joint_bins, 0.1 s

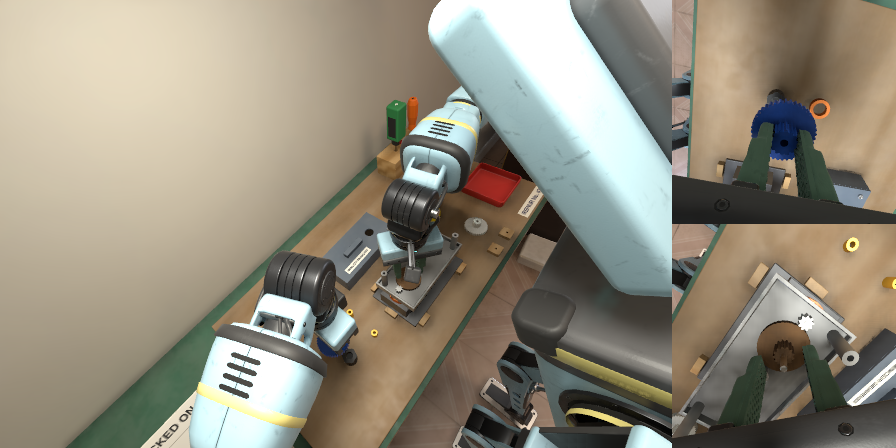R joints 122 7 -98 105 -84 81 -43, 382 45 122, -1 0 -100, 64 76 0, 35. L joints 121 60 -89 126 96 -94 -24, 402 256 170, 1 0 -100, 100 -1 1, 21. Torso joints 421. Base. Camera 210 320 706, 51 -37 -78, -74 -65 -17

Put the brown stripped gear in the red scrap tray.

126 128 126 128 126 127 129 81 128 128 128 128 128 128 128 0 128 128 128 128
